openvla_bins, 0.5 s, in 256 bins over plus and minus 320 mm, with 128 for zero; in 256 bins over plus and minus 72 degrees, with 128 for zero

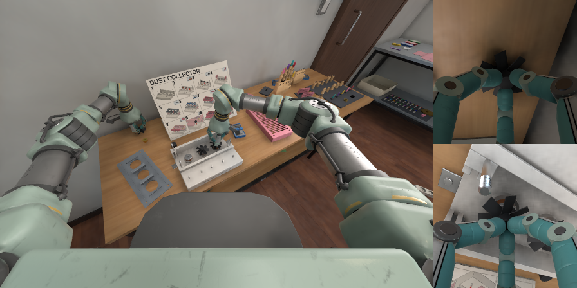R 0 -15 694, -14 63 76, -86 31 -41, 5, tips 0 -8 142, 9 7 143, -9 8 144. L -425 -87 791, -7 52 85, -92 -37 14, 11, tips 0 15 146, 12 -5 145, -12 -6 145. Base. Head 0 52. Camera 592, 0 -62 -79

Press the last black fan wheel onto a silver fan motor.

128 126 126 128 128 128 57 128 120 131 137 133 132 119 133 132 128 128 129 128 128 128 0 128 128 128 128 128 128 128 128 128 128 128 128 128 128
